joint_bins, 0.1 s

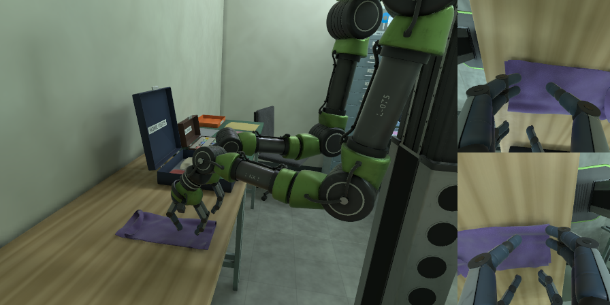R joints -23 -2 98 -14 -60 -151, 484 -62 885, -4 7 -100, -100 3 4, 38, tips 0 -28 145, 12 27 147, -12 27 147. L joints -22 1 93 -12 -57 -153, 508 56 877, -3 -8 -100, 100 1 -3, 40, tips 0 28 145, 12 -28 146, -12 -29 146. Torso joints 745. Base. Camera 291 768 1356, 14 -94 -31, -99 -16 5

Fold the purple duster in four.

126 130 124 128 130 129 77 128 128 128 128 128 128 128 128 128 127 126 129 127 128 129 53 128 128 128 128 129 128 128 130 128 128 128 128 128
